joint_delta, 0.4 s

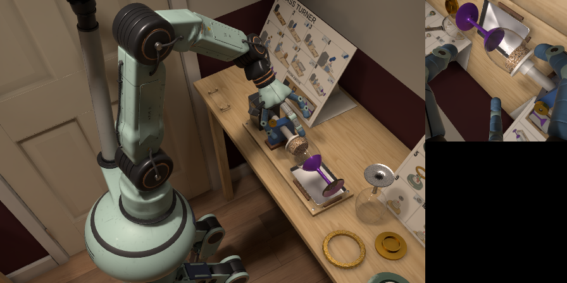R joints -14 -1 124 -52 54 -38, 382 -64 177, 22 -57 -79, 15 82 -55, 110, tips 0 -63 147, 55 31 147, -55 31 147. Torso joints 178. Base. Camera -72 -762 1101, 19 63 -75, 90 -42 -13

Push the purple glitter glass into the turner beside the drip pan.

R473467472535557461500i500500500m500500500 B500500500
